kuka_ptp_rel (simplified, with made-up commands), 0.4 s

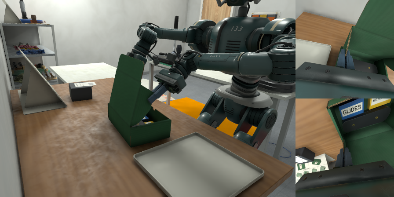R joints 94 33 -94 102 -116 78 75, 552 -111 176, 49 -1 -87, 5 100 2, 2. L joints 84 35 -96 116 26 -82 94, 547 110 165, 81 5 -58, 8 -100 3, 2. Torso joints 357. Base. Camera 859 675 399, -44 -83 -34, -89 46 3

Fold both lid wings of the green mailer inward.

R: PTP_REL {A1 -2.98, A2 3.83, A3 -6.22, A4 13.44, A5 -21.87, A6 -2.05, A7 14.32}
R: GRIP(0.0)
L: PTP_REL {A1 -5.83, A2 0.71, A3 -8.28, A4 4.29, A5 -24.71, A6 -2.88, A7 10.12}
L: GRIP(0.3)
SET_torso({t1 1.1})
